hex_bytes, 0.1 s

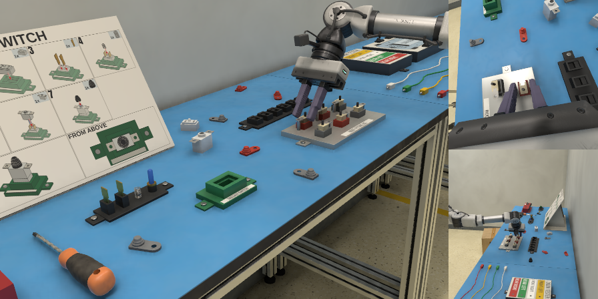R 156 336 954, -41 80 -43, -72 0 69, 27. Base. Camera 379, -2 40 92, 100 6 0

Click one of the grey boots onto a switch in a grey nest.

8217F97D3800800800C24800800800
